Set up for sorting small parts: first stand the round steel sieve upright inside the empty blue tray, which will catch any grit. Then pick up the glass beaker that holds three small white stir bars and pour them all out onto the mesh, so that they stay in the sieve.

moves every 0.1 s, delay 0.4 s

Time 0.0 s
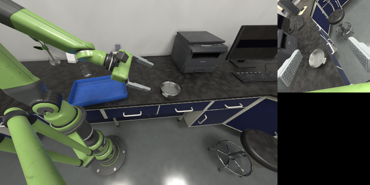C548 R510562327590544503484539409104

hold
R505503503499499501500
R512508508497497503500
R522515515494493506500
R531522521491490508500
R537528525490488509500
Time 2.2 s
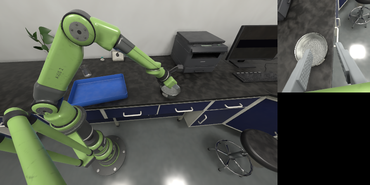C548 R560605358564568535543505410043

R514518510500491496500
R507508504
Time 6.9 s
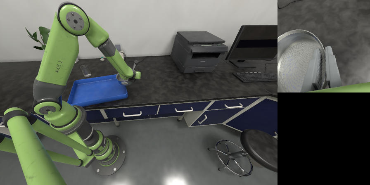C548 R487613398515564575598499481010

R455502506500486501500
R468501504500490500500
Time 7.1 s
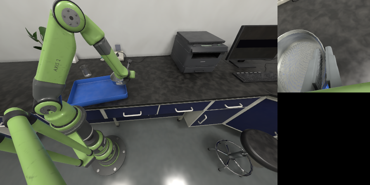C548 R475613400506565576600499493010

R483501501500494501500
hold
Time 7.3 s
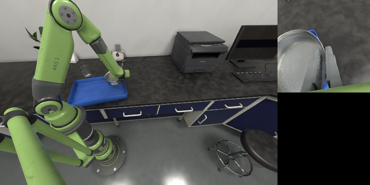C548 R461614402495564577600499507010

hold
hold
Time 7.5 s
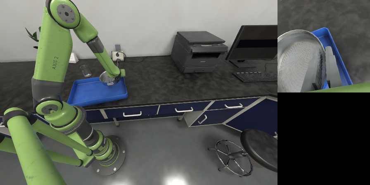C548 R456614403490564576599499513010

R495505501
R490512503
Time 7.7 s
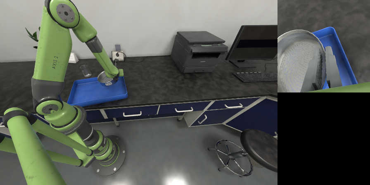C548 R455614403489564576599500515010

R487525503
R489535502
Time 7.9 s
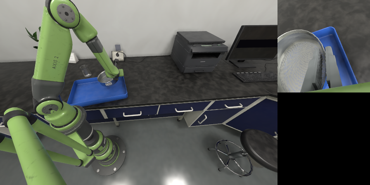C548 R455614403489564576599500514010

R492535501
R496529500
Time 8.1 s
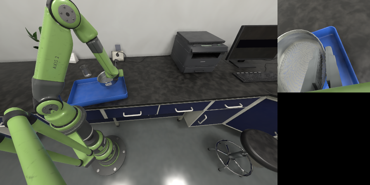C548 R453618404489564576599500514010

R499521500
R500516500
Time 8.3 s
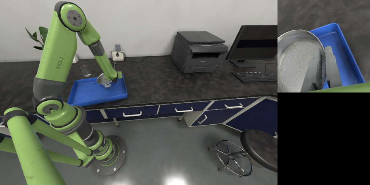C548 R450626404489564576599500514010

R500511500
R500509500
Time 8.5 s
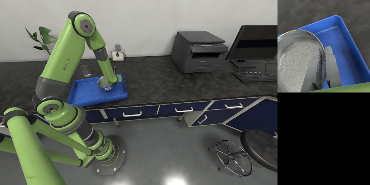C548 R450630404489564576599500514010

R500506500
R500504500501500499532
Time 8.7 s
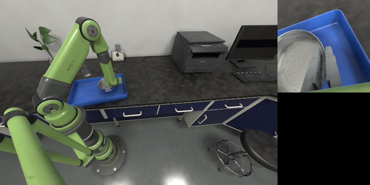C548 R450634404488564576599501515010

R500501500
hold
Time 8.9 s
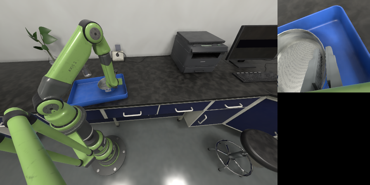C548 R450636404488565575599501514010

hold
hold
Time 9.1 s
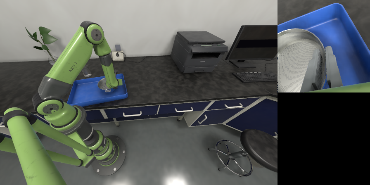C548 R450636404488564576599501514010

hold
hold
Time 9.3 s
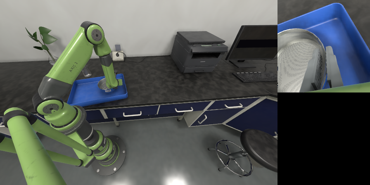C548 R450637404489564576599501514021

hold
R499489501
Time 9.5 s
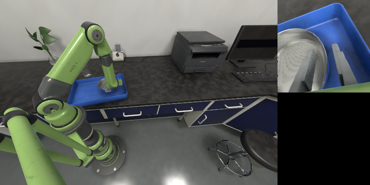C548 R450637404489564576599500514042

R497477502
R490465506500498500500
R480457510500495500505
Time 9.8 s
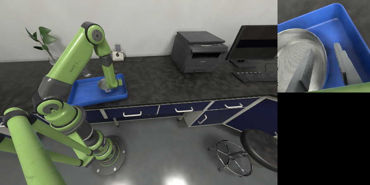C548 R450636404489564576599500514042

R469458516500493500500
R460466521501492500523
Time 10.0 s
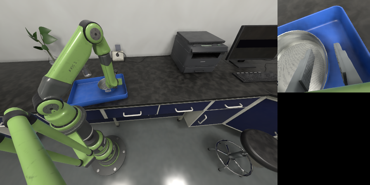C548 R449630404489564576599500515042

R453476524501490500500
R449483525501489500534
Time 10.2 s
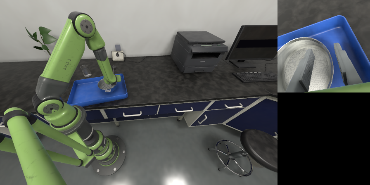C548 R444621407486564576598500519047

R446490525502489500500
R446495524502490501527
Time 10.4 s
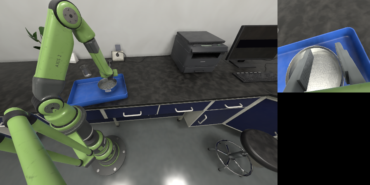C548 R435614412481564575597500525061

R446498524501490501500
R445499523501491501506
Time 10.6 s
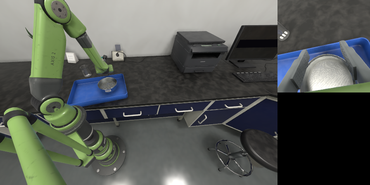C548 R424611417475563573595500532082

R445500522501491501500
R444501522501491501500
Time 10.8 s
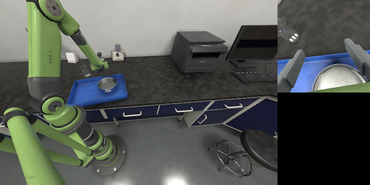C548 R413610422470562572592500539102

R445501521501492501500
R448501519502493501500
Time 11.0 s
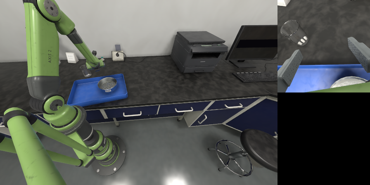C548 R404610426466562571590500543103

R458501515501495501500
R470501510501496501500
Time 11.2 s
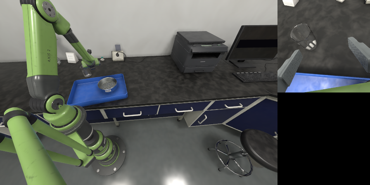C548 R389611432460562568586500550103

R485501505
R495501502
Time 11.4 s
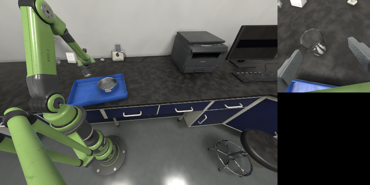C548 R381611435458561567584500554103

R500500501500500500500
R500500500
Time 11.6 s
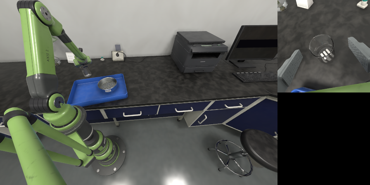C548 R374611437455560566583500556103

hold
R500502500
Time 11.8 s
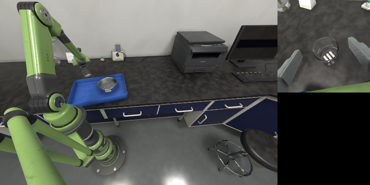C548 R373611438455560566583500556103

R498509503
R496518506
R493532510
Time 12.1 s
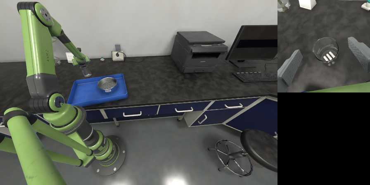C548 R373611438455560566583500556103

R491541513
R492541513
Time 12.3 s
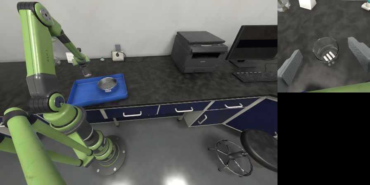C548 R373611438455560566583500556103

R493533511
R495523508
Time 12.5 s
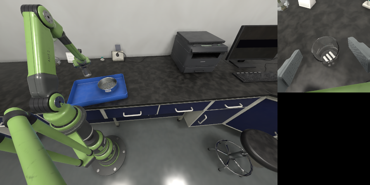C548 R372616439455560566583500556103

R496516505500500500460
R498508503500500500460
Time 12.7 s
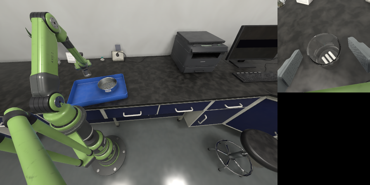C548 R370625442455560566583500556103

R499503501500500500460
R500500501500500500460
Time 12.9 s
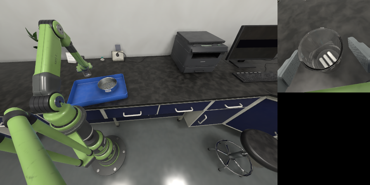C548 R368633445455560566582500557103

R500500500500500500460
R500500500500500500460
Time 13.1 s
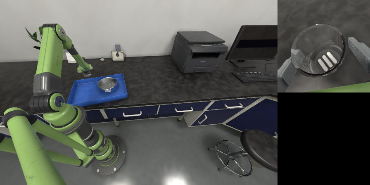C548 R368635445455560566582500557101

R500500500500500500490
R500500500500500500490
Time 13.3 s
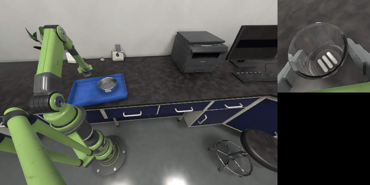C548 R368635446455560566582500557071

R500500500500500500490
hold
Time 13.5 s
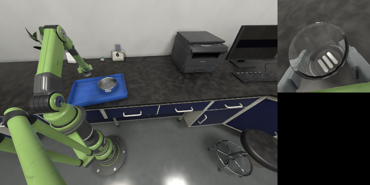C548 R368635446455560566582500557071

hold
R501493499
R502483498
R506472494
R512465487
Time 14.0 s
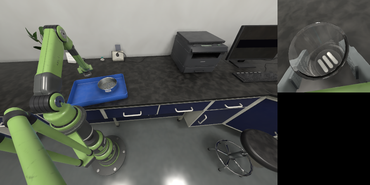C548 R368635446455560566582500557071

R521465478
R529469470499501501500
